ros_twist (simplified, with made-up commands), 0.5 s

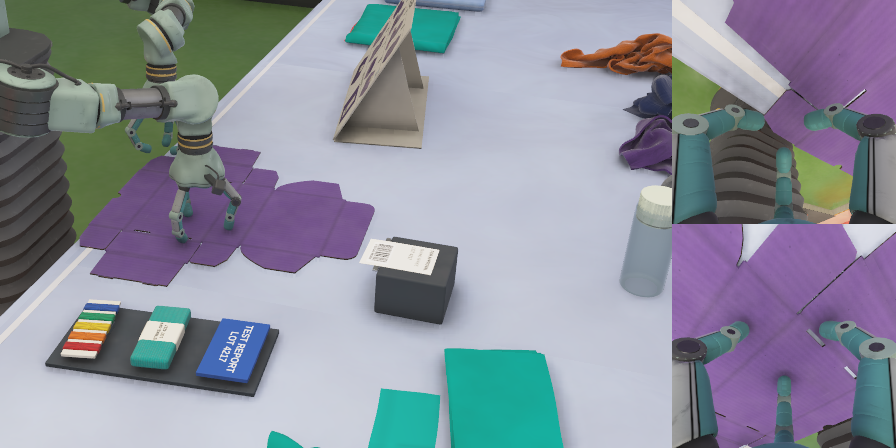R 579 -78 817, -1 0 -100, -96 -29 1, 85, tips 0 -50 146, 44 25 146, -43 25 146. L 402 155 825, 0 -14 -99, 95 -31 4, 46, tips 0 31 133, 27 -15 133, -26 -15 133. Base. Camera 1157 -1378 1656, -21 83 -51, 97 26 3

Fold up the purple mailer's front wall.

right_twist: {linear: {x: -0.001, y: 0.000, z: -0.021}, angular: {x: 0.00, y: 0.00, z: 0.00}}
right_gripper: {position: 0.085}
right_thumb: {thumb_x: 0.000, thumb_y: 0.000, thumb_z: 0.000}
right_index: {index_x: 0.000, index_y: 0.000, index_z: 0.000}
right_middle: {middle_x: 0.000, middle_y: 0.000, middle_z: 0.000}
left_twist: {linear: {x: -0.002, y: 0.001, z: -0.036}, angular: {x: 0.00, y: 0.00, z: 0.00}}
left_gripper: {position: 0.045}
left_thumb: {thumb_x: 0.000, thumb_y: 0.000, thumb_z: 0.000}
left_index: {index_x: 0.000, index_y: 0.000, index_z: 0.000}
left_middle: {middle_x: 0.000, middle_y: 0.000, middle_z: 0.000}
cmd_vel: {linear: {x: 0.000, y: 0.000}, angular: {z: 0.000}}
